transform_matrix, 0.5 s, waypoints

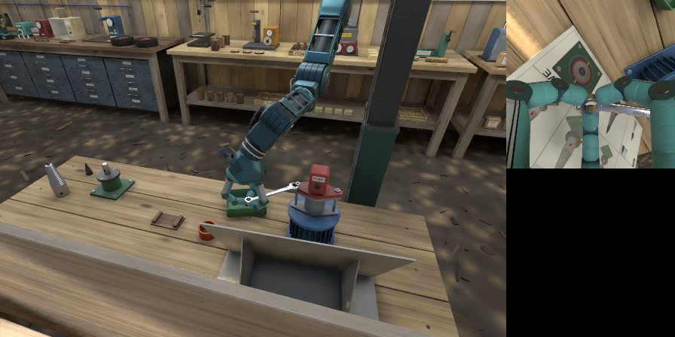R 199 544 196, 0 1 -100, -84 -54 0, 13, tips 0 -13 134, 13 7 134, -14 8 134. Base. Camera -11 1066 692, 29 -78 -56, -94 -34 -1
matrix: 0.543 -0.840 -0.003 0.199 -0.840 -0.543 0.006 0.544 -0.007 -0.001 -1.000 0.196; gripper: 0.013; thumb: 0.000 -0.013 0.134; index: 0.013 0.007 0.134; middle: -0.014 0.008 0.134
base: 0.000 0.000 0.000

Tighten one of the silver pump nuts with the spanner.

matrix: 0.543 -0.840 -0.004 0.192 -0.840 -0.543 0.003 0.532 -0.005 0.002 -1.000 0.195; gripper: 0.000; thumb: -0.001 -0.005 0.130; index: -0.012 0.002 0.113; middle: 0.014 -0.002 0.109
